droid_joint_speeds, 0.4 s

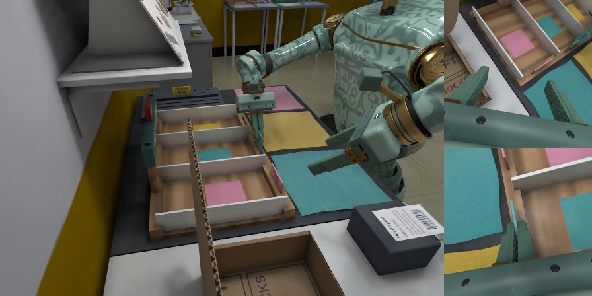R joints 80 11 -62 91 102 -93 9, 536 85 81, 3 58 -82, 100 -5 -1, 3. L joints 54 80 -13 100 138 -93 -2, 533 404 233, 47 -52 -71, -74 -67 1, 83. Torso joints 189. Base. Camera 800 751 522, -18 -80 -57, -97 23 -1

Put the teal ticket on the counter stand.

[-0.01, 0.00, 0.00, 0.00, -0.02, 0.01, -0.01, 1.00, 0.00, 0.00, 0.00, 0.00, 0.00, 0.00, 0.00, 0.24, 0.000, 0.000, 0.000, 0.000]
